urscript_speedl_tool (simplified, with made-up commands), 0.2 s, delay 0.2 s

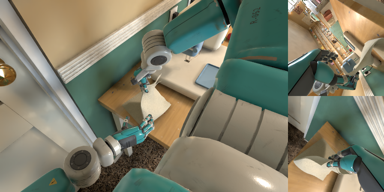R 2 354 304, 21 95 -21, -61 30 74, 0, tips 11 22 84, 17 32 83, 1 31 84, -9 30 81, -14 25 36. L -14 347 188, 15 25 96, -99 4 15, 47, tips 10 -2 82, 14 -59 83, 3 -59 83, -8 -60 80, -19 -61 71. Head -55 52. Camera 1253, 0 79 61, 100 0 0

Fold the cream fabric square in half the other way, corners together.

right: speedl(in_tool([0.001, 0.001, 0.000, 0.00, 0.00, 0.00]), a=5)
right: rq_move(255)
right: set_thumb([0.000, 0.000, 0.000])
right: set_index([0.000, 0.000, 0.000])
right: set_middle([0.000, 0.000, 0.000])
right: set_ring([0.000, 0.000, 0.000])
right: set_little([0.000, 0.000, 0.000])
left: speedl(in_tool([0.002, 0.000, 0.000, 0.00, 0.00, 0.00]), a=5)
left: rq_move(67)
left: set_thumb([0.000, 0.000, 0.000])
left: set_index([0.000, 0.000, 0.000])
left: set_middle([0.000, 0.000, 0.000])
left: set_ring([0.000, 0.000, 0.000])
left: set_little([0.000, 0.000, 0.000])
set_head([0.00, 0.00])
